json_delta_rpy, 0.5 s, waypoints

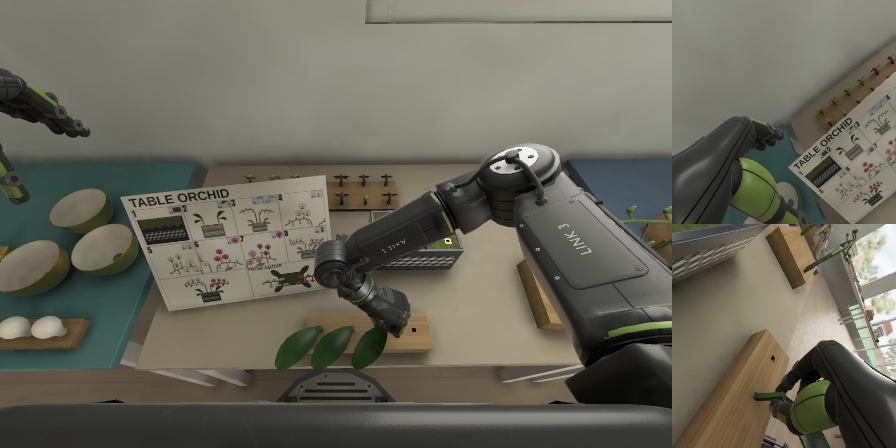R 255 -105 82, -36 -3 -93, 2 -100 3, 0, tips 16 38 124, 16 57 125, 6 44 67, -10 40 60, -21 40 54. L 355 354 459, 0 0 -100, -100 0 0, 96, tips 15 12 123, 21 -106 124, 4 -106 125, -13 -107 122, -28 -104 102. Base. Head 0 54. Camera 95 3 684, 58 0 -81, 0 -100 0

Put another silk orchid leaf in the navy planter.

{"right": {"position": {"x": -1.8, "y": 1.2, "z": 35.3}, "rotation": {"roll": 0.1, "pitch": 0.0, "yaw": 0.0}, "thumb": {"thumb_x": -1.0, "thumb_y": 5.9, "thumb_z": -2.0}, "index": {"index_x": 1.2, "index_y": -7.4, "index_z": -2.3}, "middle": {"middle_x": 0.0, "middle_y": 0.0, "middle_z": -3.9}, "ring": {"ring_x": 0.0, "ring_y": 0.9, "ring_z": -2.6}, "little": {"little_x": 0.0, "little_y": 0.9, "little_z": -2.6}}, "left": {"position": {"x": -0.2, "y": 0.1, "z": 0.0}}, "base": {"forward": 0.0, "left": 0.1, "turn_left": 0.0}}
